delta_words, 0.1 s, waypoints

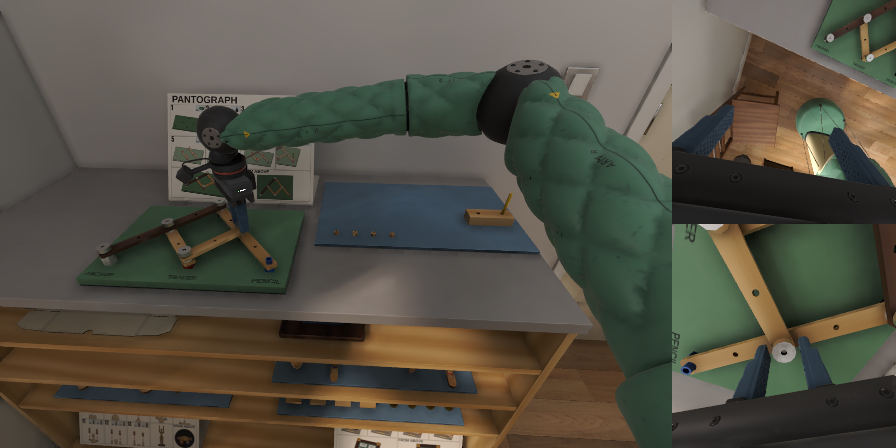R -214 399 586, 0 100 0, -57 0 82, 34. L -588 -19 335, 0 100 0, 99 0 11, 110. Base. Head -6 34. Camera 466, 0 57 82, 100 -1 0

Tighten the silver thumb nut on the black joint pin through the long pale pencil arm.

R up 1 ccw 16 L right 0 tipaway 0 B500500500 E503500
